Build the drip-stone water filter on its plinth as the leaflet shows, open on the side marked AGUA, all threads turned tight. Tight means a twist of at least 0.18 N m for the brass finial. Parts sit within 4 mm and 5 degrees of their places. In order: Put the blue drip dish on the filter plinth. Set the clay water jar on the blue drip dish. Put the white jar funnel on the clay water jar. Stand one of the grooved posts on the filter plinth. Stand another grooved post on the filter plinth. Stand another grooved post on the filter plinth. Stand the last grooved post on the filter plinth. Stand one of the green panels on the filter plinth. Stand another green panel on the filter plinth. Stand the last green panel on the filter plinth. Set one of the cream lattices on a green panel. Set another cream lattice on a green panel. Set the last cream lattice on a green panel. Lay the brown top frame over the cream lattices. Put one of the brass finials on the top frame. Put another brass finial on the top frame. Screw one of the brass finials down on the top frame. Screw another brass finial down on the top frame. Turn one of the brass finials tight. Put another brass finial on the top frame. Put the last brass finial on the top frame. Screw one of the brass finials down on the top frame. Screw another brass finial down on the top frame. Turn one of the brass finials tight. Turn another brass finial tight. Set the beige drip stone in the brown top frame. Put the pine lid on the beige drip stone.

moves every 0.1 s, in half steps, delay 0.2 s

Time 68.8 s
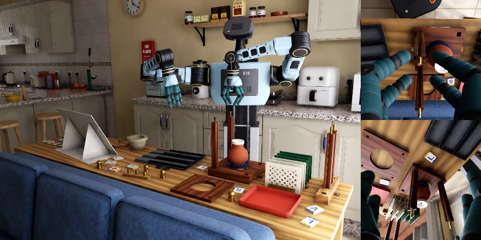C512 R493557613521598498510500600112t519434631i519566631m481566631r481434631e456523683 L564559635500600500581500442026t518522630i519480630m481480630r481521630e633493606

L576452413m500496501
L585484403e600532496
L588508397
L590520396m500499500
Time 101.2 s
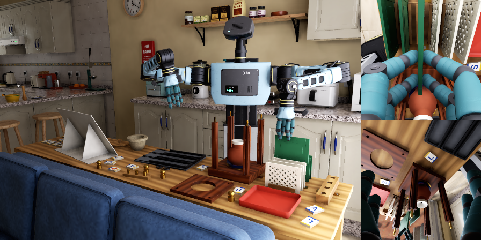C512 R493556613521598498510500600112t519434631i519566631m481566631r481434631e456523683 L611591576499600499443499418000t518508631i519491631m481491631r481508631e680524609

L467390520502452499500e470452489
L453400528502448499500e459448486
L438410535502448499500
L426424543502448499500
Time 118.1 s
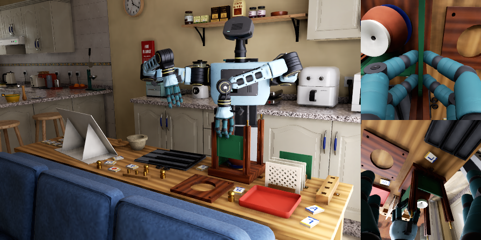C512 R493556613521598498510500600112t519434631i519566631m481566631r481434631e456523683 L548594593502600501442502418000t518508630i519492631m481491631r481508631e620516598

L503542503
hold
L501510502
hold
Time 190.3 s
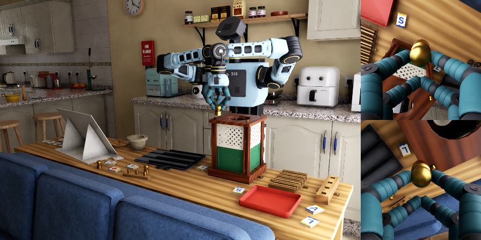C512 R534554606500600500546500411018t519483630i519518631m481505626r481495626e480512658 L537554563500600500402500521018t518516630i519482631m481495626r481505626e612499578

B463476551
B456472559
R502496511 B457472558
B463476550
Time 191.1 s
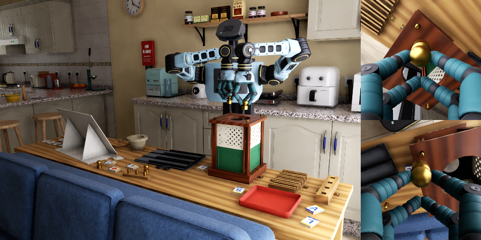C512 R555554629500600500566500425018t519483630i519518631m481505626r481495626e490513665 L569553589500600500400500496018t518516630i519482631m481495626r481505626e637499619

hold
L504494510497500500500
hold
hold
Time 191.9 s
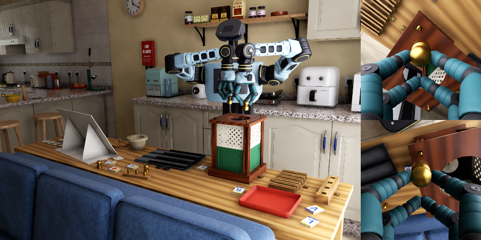C512 R555554628500600500566500425018t519483630i519518631m481505626r481495626e490513665 L569554587500600499400500496018t518516630i519483631m481495626r481505626e638499620

Lt500476488i500540473m500523484
hold
R500500503 L500500503t500476489i499539474m500523485r500477485
R500510500500492500500 L498512501500492500500
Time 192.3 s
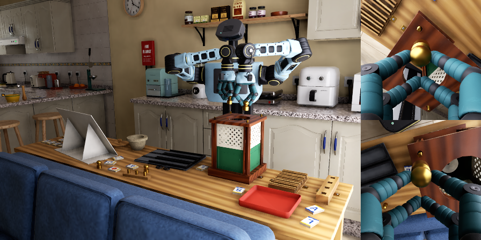C512 R556554628500600501566500425018t519483630i519518631m481505626r481495626e490513665 L569554587500600499400500496018t518517630i519483631m481495626r481505626e638499620

R499524498500484500500 L500524500500486500500
R499534498498482501500 L500534500500484500500
R498536501497486500500 L500536500500488500500
R500526503 L500526503t501477490i499538475m500522486r500478486
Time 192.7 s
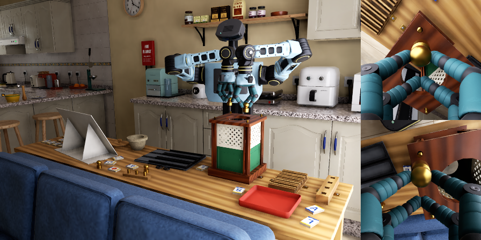C512 R556557628500600501570501429018t519483630i519518631m481505626r481495626e490514665 L569556587500600500400500491018t518517630i519483631m481495626r481505626e638499620

L498512504500496500500
hold
hold
L500498503i499537476m500521486r500479486
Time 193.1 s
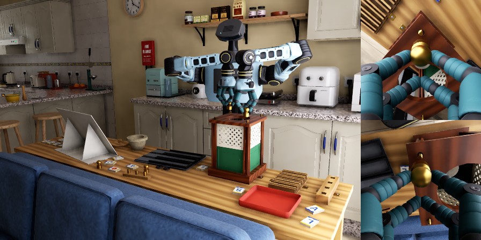C512 R556561627500600500573500432018t519483630i519518631m481505626r481495626e490516665 L569561587500600500401500487018t519517630i519483631m481495626r481505626e638501619

hold
R502502506 L500502497t499478490i499536477m500520487r500480487
R510508515t500525489i500459472 L501508483
R514514519 L502514477
R512518516 L501518480
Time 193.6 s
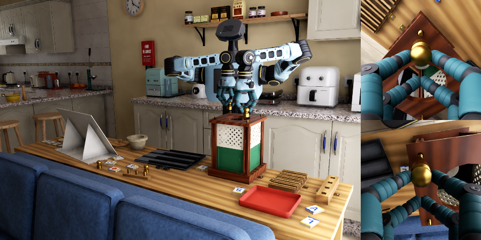C512 R556561628500600500573500432018t519483630i519518631m481505626r481495626e489516665 L569561586500600500401500487018t519517630i519483631m481495626r481505626e638501619

R506518510 L501518492
R502520506t500525489i500460473m500477484r500524484 L499520498
R500516506 L500516503
hold
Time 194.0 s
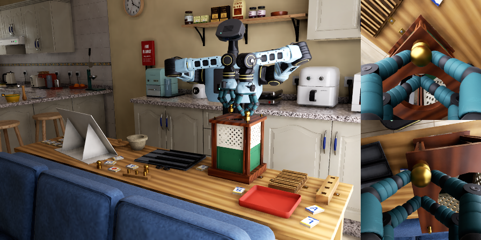C512 R558564629500600500573500432019t519483630i519517631m481505626r481495626e490517664 L569564583500600500401500487018t518517630i519483631m481495626r481505626e637503618

Rt500524489i500461474m500478485r500523484 Lt501476489i499536478m500522486r500478486
R500500500
R500500503t500523489i500462475m500478486r500522485 Lt501475488i499537476m500522485r500478485
Ri500463476
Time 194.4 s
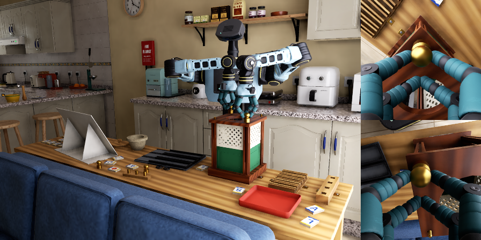C512 R558566630500600500573500432019t519483631i519517631m481505626r481495626e490518664 L569566583500600500401500487018t518517631i519484630m481495626r481505626e637504618

Rt500523490
Lt500476489i499537477m500522486
Rt500513495i500477489m500487493r500513493 L501500502500512500500t499478490i499534480m500519488r500481488
R500496503501498502500t500501499i500498499m500499499r500501499 L507500502500538500500t499480492i499532482m500517490r500483490
R500494503501496502500t500498500i500502500m500502500r500498500 L513500502500572500500t500481492i499530483m500515491r500485491e509508498
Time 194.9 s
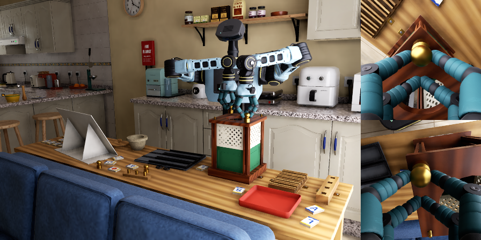C512 R558566630500600500573500432019t519483631i519517631m481505626r481495626e490518664 L569566583500600500401500487018t519517630i519483630m481495626r481505626e637504618

R500494503500492500500t500497500i500504500m500504500r500496500 L518500500500606500500t500482493i499529485m500514492r500486492e513512497
R500496503500490500500t500491500i500508500m500512502r500487502 L522500494500630500500i499528485r500487492e516516497
R500498503500490500500t500490500i500510500m500515503r500484503 L521500490500642500500t500483494i499528486m500513493r500487493e513520494
R501498502500490500500t500495500i500505500m500514503r500485503 L518500484500648500500i499527486m500512493e508520493
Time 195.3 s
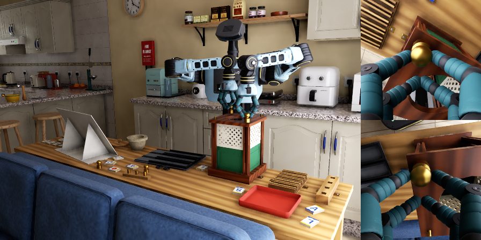C512 R558566630500600500575500434025t519480631i519521631m481508627r481492627e490518664 L571566583500600500402500521018t519518631i519483630m481495626r481505626e639505618

R500498500500488500500m500510502r500490502 L513500481500650500500r500488494e502520493
R500498500500488500500m500507501 L509500479500650500500e496520493
R500500503500490500500m500504501r500497501 L504500478499650498500t500484494i499526487m500511494e489520491
R500500503r500498501 L497500479499650498500r500489494e484518490
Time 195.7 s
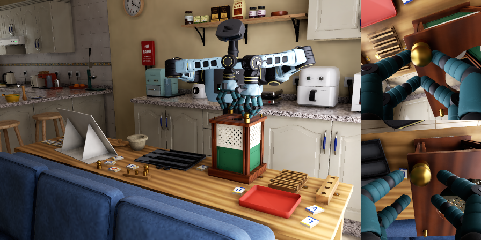C512 R558565630500600500579500438040t519472631i519528631m481523630r481476630e490518664 L574566580499600500450499587018t519518631i519483630m481495626r481505627e642508617

L492502478499650498500i499525488e475516490
L486500481500648500500e474516491
L483500483500648500500m500510495e472516492
L478500487498650501500e472514492
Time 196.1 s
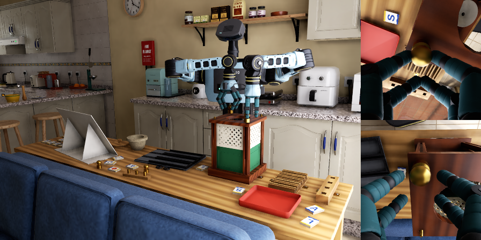C512 R558565630500600500581501442040t519472631i519528631m481527631r481473631e490518664 L575566577500600501523499597019t519518631i519483630m481495626r481506627e640511616

L475500493498650501500e474514494
L473500499498650501500e474512494
L473500505497648500500e475510495
L474500509497648500500e478510496
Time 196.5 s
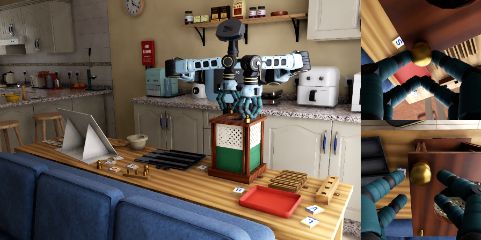C512 R558565629500600500581501442040t519472631i519528631m481527631r481473631e490518664 L571566573500600501593500536019t519518631i519483630m481494627r481506627e636513614

L475500514498650501500e482508497
L479502518500650500500e487510498
L483502523500650500500e493510498
L488500526500650500500e497510497
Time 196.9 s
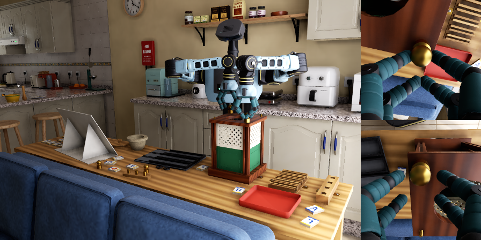C512 R558565630500600500581501442040t519472631i519528631m481527631r481473631e490518664 L567566574500600500588500452019t519518631i519483630m481494627r481506627e632515614

L492500528500650500500e504508499
Rt500501500i500497500m500498500r500503500 L498500528500648500500e509510498
Rt500510498i500485496m500485496r500515496 L504500529500648500500e511510498
Rt500509500i500491500m500491500r500509500 L508502528501644502500t500491497i500514494m500506497r500494497e517510498
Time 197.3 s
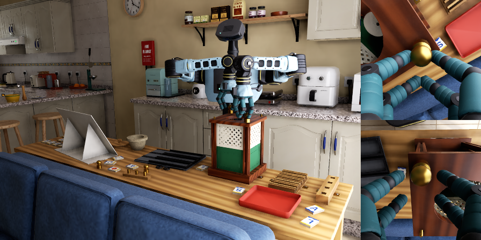C512 R558565630500600500581501442040t519472631i519528631m481527631r481473631e490518664 L565566577501600500520500402019t519518631i519483630m481494627r481506627e632516613

Rt500511501i500491501m500491501r500504501 L512502524501636502500t500499500i500501500m500501500r500499500e521510500
Rt500497501i500504501m500499502r500502501 L510502518501610502500t500502500i500498500m500498500r500502500e516508500
Rm500498501r500503501 L509500511500568500500t500504500i500497500m500496500r500504500
Rt500510496i500484494m500488495r500514495 L502498506500532500500t500509500i500491500m500487502r500513502
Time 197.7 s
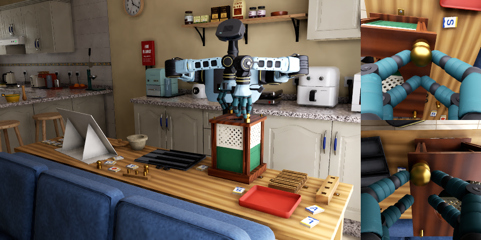C512 R558565630500600500581500442024t519479630i519520630m481518630r481482630e490518664 L565567581500600499449499414019t519518631i519482630m481494627r481506627e635517613

Rt500523491i500468486m500473486r500527486 L501498504m500485503r500516503
Rt500529486i500460476m500465476r500535476 Lt500505500m500486503r500514503
Rt500526487i500462477m500475483r500525483 Lt500501500m500490502r500510502
R498498504500504500500t500524489i500464480m500478486r500522486 L500498503
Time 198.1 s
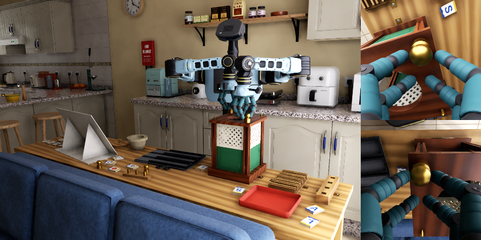C512 R558566629500600500581501442021t519481630i519518630m481506627r481494627e490518664 L567567582500600500419500441035t519526631i519475631m481483629r481517629e637518613

R497498505500526500500i500465481m500479487r500521487 L499494498500492500500m500496501
R492498509500554500500t500523490i500466481m500480487r500520487 L497490497500480500500r500502500
R489498515500590500500t500522490i500466482m500480488r500520488 L495490494500456500500
R489498520500618500500 L492494494500432500500
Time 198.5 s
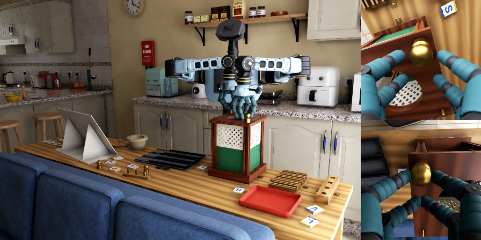C512 R558566630500600500579500439020t519482630i519518630m481505627r481495627e490518664 L567567582500600500420500440039t519527631i519472631m481474631r481526631e637518613

R491498523500638500500t500522491i500467483m500481489r500519489 L491496489500402500500e477494498
R495498525500646500500t500521491e488478513 L490498485500380500500e479492500
R501498526500648500500i500468483e492474512 L493498482500364500500e479490500
R504500526500648500500m500482489r500518489e496472511 L497498481499358498500e482492500
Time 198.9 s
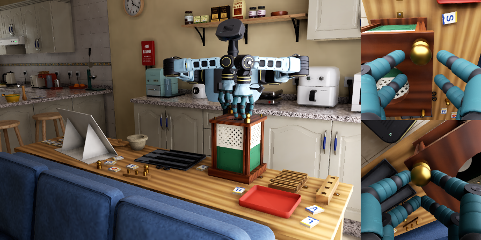C512 R556566632500600500530500405020t519482630i519518630m481505627r481495627e488517665 L566566580500600500445500417039t519527631i519472631m481473631r481527631e635517613

R510500523500648500500 L503500482499354498500e484494500
R514500522499650498500i500469484m500483489 L507500481500354500500e490494501
R519498518499650498500 L511498482500354500500e496496501
R522498513500650500500 L515498484500356500500e503494503
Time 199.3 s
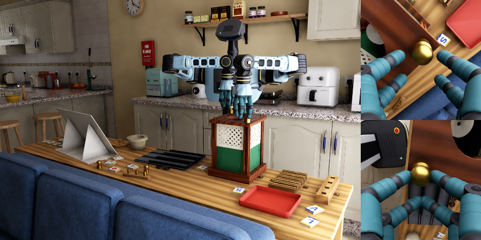C512 R556566635500600500457500410020t519482630i519518630m481505627r481495627e487512667 L565566577500600500511500401039t519527631i519472631m481473631r481527631e632516613

R522498507502648499500t500520492m500483490r500517490 L519498489500356500500e503494500
R524500503500648500500 L520498493500356500500e511492504
R523500499500648500500 L523498499500354500500e513492502
R522500494500648500500 L524498503500354500500e520492504
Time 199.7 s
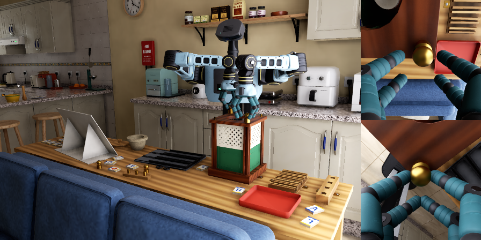C512 R559566638500600500403500474020t519482630i519518630m481505627r481495627e490507668 L567566574500600500582500442039t519527631i519472631m481473631r481527631e633514614

R518498490499648498500 L522500507500354500500e520492504
R514498485500648500500 L520500511500354500500e520492504
R511498482498650501500 L517498517500354500500e521490506
R507500481498650501500 L515498521500356500500e518488506
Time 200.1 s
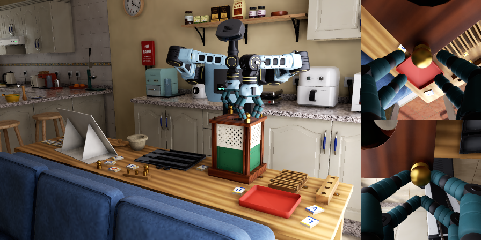C512 R564566637500600500423500564020t519482630i519518630m481505627r481495627e494502668 L571566573500600500594500533039t519527631i519472631m481473631r481527631e636513614

R501500480498648501500 L511498522500356500500e512486505
R496498480499648498500m500484490 L507498526502356499500e511486506
R490498482499648498500 L499498527502354499500e505486506
R486498483499648498500 L495498525500354500500e502486506
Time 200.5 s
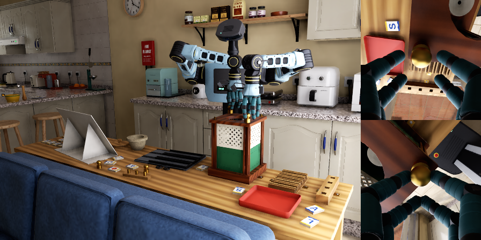C512 R565566633499600500499500600020t519482630i519518630m481505627r481495627e499496669 L574566576500600500538500592039t519527631i519472631m481473631r481527631e640511616

R483500486498648501500 L491498523500354500500e497484505
R480500489498648501500t500516494i500475489m500487493r500513493 L488498523500354500500t500496500i500504500m500504500r500496500e494484505
R479498494500640500500t500506498i500490497m500495497r500505497 L484498522500354500500t500495499i500508499m500509498r500492499e487484503
R479498497500628500500t500499500i500501500m500501500r500499500 L480498517500356500500t500497500i500503500m500504500r500497500e483482504
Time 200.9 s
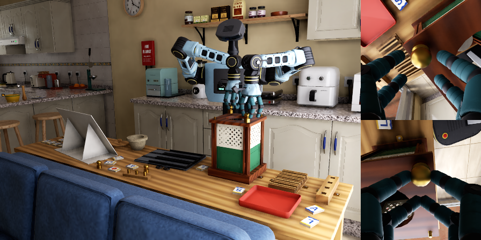C512 R564566630500600500575500566020t519482630i519518630m481505627r481495627e502491672 L574566580500600500456500590039t519527631i519472631m481473631r481527631e641508617

R484498500500590500500t500497500i500503500m500503500r500497500 L479498513500362500500t500490500i500510500m500505500r500491500e479484503
Rt500496500i500504500m500504500r500496500 L478498508500374500500t500494501i500504501m500504501r500497501e477484504
R495500504500518500500t500491500i500509500m500515502r500485502 L485498505500410500500i500499500m500504500r500496500
Rt500493500i500507500m500516503r500484503 Lt500502500m500505500r500496500
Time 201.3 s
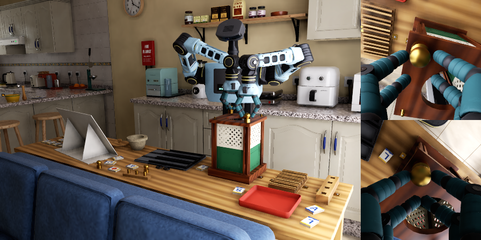C512 R561566629500600501600500498025t519480630i519520631m481507627r481492627e505486675 L571566582500600500404500528027t519521631i519478631m481479631r481521631e639505618

Rt500497501i500504500m500514503r500486503 L497498503t500493497i500511496m500508497r500492497
Rm500509502r500491502 Lt500483493i500527490m500522490r500478490
R500498503 Lt500475488i500537481m500531482r500469482
R500498503 Lm500524485
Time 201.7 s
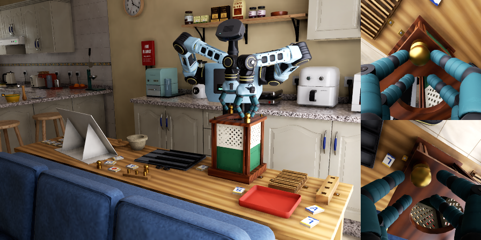C512 R560566629500600501599500490039t519472630i519527631m481520629r481480630e505486675 L569566582500600500401500490025t519519631i519478631m481484631r481517631e637504618

Rm500502500 Lt500478490i500533483m500518489r500482489
Lt500480491i500531485m500516491r500484491
L498494504t500481492i500530486m500514492r500486492
Li500529486
Lt500482493i500528487m500513493r500487493
L498496504m500512493r500488493
Lt500483493i500527488r500488494
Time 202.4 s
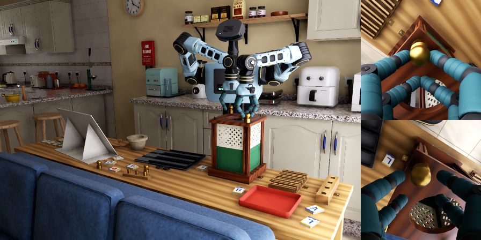C512 R560566629500600501599500490039t519473631i519528631m481527631r481473631e505486675 L569566582500600500401500489020t519517630i519481631m481495626r481505626e637504618

L498496504m500511494r500489494
Li500526488
R500498503500496500500 L501496504500512500500t500484493
R500498503500486500500 L505498503500536500500
R504498505500468500500 L510498502500570500500
R508498503500446500500 L516498500498606501500e515514495
R512498505500418500500 L517498496498630501500e515516495
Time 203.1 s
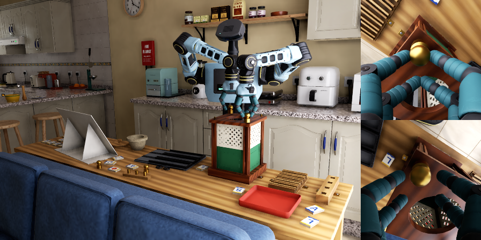C512 R560566629500600501600500492039t519473631i519528631m481527631r481473631e505486675 L569566583500600501400500496020t519517631i519481631m481494627r481505626e637504618

R517498507499390498500 L519498491498644501500e513518494
R519500513499370498500 L516498488500648500500e508520493
R517500517499360498500 L513498484500648500500e505522493
R513500521500356500500 L508498482500648500500e496520493
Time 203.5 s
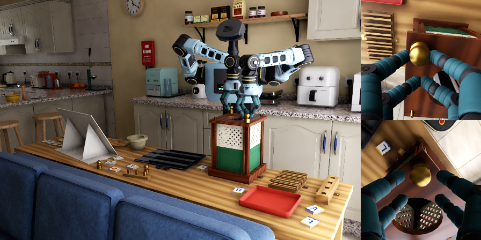C512 R562566629499600501597500525039t519473631i519528631m481528631r481473631e504489673 L572566582500600500414499550020t519517630i519481631m481494627r481505626e640506617

R510498523500356500500 L503498479498648501500e493518492
R505500524500356500500 L499498480498648501500e488516492
R501500526500356500500 L494498481498648501500e481516490
R497500527499354498500 L488498484500650500500e477516491
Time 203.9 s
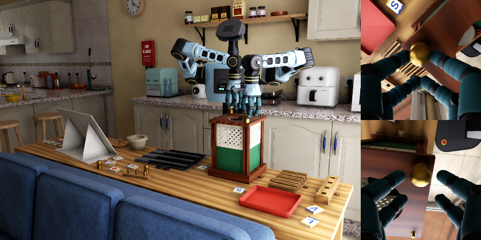C512 R565566631500600500549500587039t519473631i519528631m481528631r481473631e501494670 L574566579500600501482499598020t519517630i519481631m481494627r481505626e641510616

R491498526499354498500 L483498486500650500500e472514492
R487498525500354500500 L478498490500650500500e471512494
R483498520500356500500 L476498494498648501500
R480500517500356500500 L476496500498648501500
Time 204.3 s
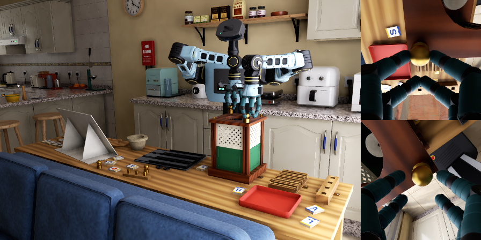C512 R565566635500600500458500591039t519473631i519528631m481528631r481473631e496499668 L573566574500600501571499571020t519517630i519481631m481494627r481505626e638512615

R478500511500356500500e472530498 L477496504498648501500
R475500508500354500500e473530499 L475498508498648501500
R477500504500354500500e476530500 L476496512500648500500
R476498500500354500500e477534498 L480498517499648498500
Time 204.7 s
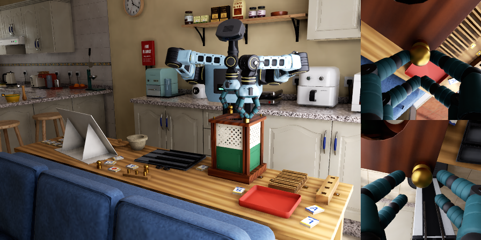C512 R562566638500600500404500529039t519473631i519528631m481528631r481473631e492505668 L569566573500600500600500493020t519517630i519481631m481494627r481505626e634514614

R479498494500356500500e482532497 L484498522500650500500
R481498490500356500500e486530496 L487498525500650500500
R484500485500356500500e492532494 L494498526500648500500
R490500482500354500500e496530493 L498498528500648500500
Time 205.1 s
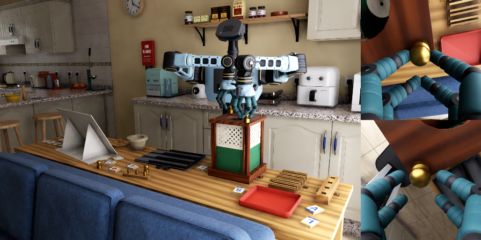C512 R558565637500600500415500448039t519473631i519528631m481528631r481473631e488510668 L566566575500600500559500420020t519517630i519481631m481494627r481505626e632516613

R493500482500354500500e501528492 L504498526500648500500
R499500480500354500500t500502500i500498500m500498500r500503500e509520489 L508496525500644500500t500491497i500515495m500506497r500494497
R501500480500354500500t500509497i500488497m500488497r500513497 L511496522500636500500t500499500i500501500m500501500r500499500
R507500481500358500500t500510500i500491500m500491500r500509500 L510496518500610500500t500502500i500498500m500498500r500502500
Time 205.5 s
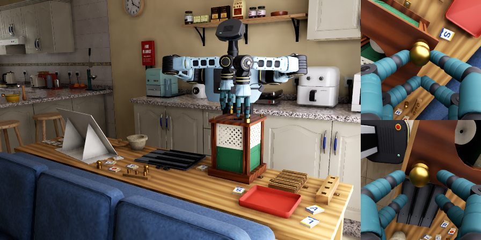C512 R556566635501600501472501404039t519473631i519528631m481528631r481473631e487515666 L565566578500600500488500401020t519517630i519481631m481494627r481505626e633517613

R510500484498366501500t500506500r500505500 L506498510500568500500t500504500i500496500m500496500r500504500
R511498488499392498500t500507498i500489497m500490497r500510497 L502498506500532500500t500509500i500492500m500487502r500513502
R506500495499432498500t500516492i500473487m500475488r500525488 L501500504t500509500i500491500m500485503r500516503
Rt500524487i500463477m500467479r500534479 Lt500505500i500497500m500486503r500514503
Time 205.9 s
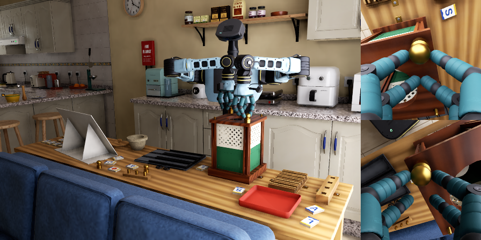C512 R557566631500600501560501420024t519481631i519521631m481519630r481482630e489518664 L566566582500600500422500437025t519519631i519478631m481492627r481508627e636518613

Ri500464478m500476484r500525483 Lm500490502r500510502
Rt500521491i500467483m500482491r500518490
Rt500515495i500475490m500490497r500510496 Lm500496501r500504501
Rt500511497i500481493m500496499r500504499
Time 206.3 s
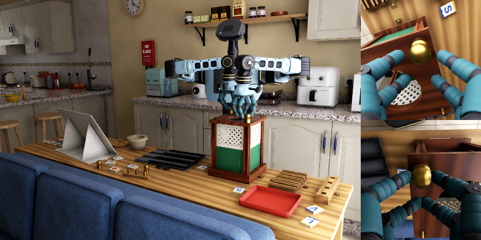C512 R558566629500600501581500441020t519483629i519518630m481506625r481496625e490519664 L567566582500600500419500441039t519527631i519472631m481476630r481524630e636518613

hold
Ri500481493
L500500503
Rt500511496i500482493m500496498r500504498
Rt500511497m500497499
Ri500483494
Rr500503499
R500498503t500510497
